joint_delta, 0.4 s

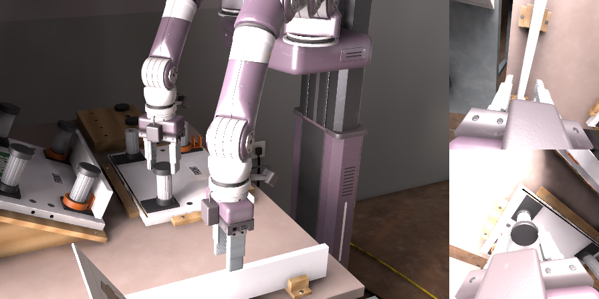R joints -44 63 34 42 0 43 -1, 422 158 123, -1 -1 -100, 71 -71 0, 50. L joints 44 84 -11 72 0 36 -44, 429 540 114, 0 0 -100, 0 -100 0, 43. Torso joints 881. Base. Camera 772 1274 671, -38 -83 -40, -91 41 1

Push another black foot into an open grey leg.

R500510498494499495500490 L500503499496500503500500 B500500500
